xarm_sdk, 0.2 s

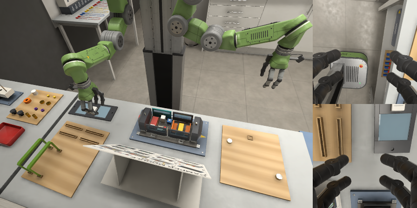R 473 -193 150, 0 1 -100, -100 -4 0, 44, tips 19 -30 146, 18 30 146, -18 30 147, -18 -30 146. L 150 590 200, 0 0 -100, 100 5 0, 69, tips 18 43 147, 18 -42 146, -18 -42 147, -18 42 146. Base. Camera 909 287 776, -63 -23 -74, -28 96 -6
right.set_servo_cartesian([473.1, -192.9, 150.2, -180.0, 0.8, -87.9])
right.set_gripper_position(299)
right.move_thumb(18.6, -30.2, 146.2)
right.move_index(18.4, 30.2, 146.3)
right.move_middle(-18.4, 30.1, 146.5)
right.move_ring(-18.4, -29.7, 146.2)
left.set_servo_cartesian([149.5, 589.5, 199.6, 179.7, -0.1, 92.8])
left.set_gripper_position(465)
left.move_thumb(18.4, 42.6, 146.8)
left.move_index(18.4, -42.4, 146.4)
left.move_middle(-18.4, -42.3, 147.0)
left.move_ring(-18.4, 42.4, 146.4)
base.move(0.0, 0.0, 0.0)

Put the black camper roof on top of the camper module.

right.set_servo_cartesian([445.2, -237.6, 150.3, -180.2, 0.3, -88.0])
right.set_gripper_position(300)
right.move_index(18.4, 30.3, 146.2)
right.move_middle(-18.4, 30.2, 146.4)
right.move_ring(-18.4, -29.8, 146.1)
left.set_servo_cartesian([149.7, 589.5, 199.7, 179.7, -0.2, 92.8])
left.set_gripper_position(468)
left.move_thumb(18.4, 42.8, 146.8)
left.move_index(18.4, -42.7, 146.4)
left.move_middle(-18.4, -42.6, 147.0)
left.move_ring(-18.4, 42.7, 146.4)
base.move(0.0, -0.1, 0.0)
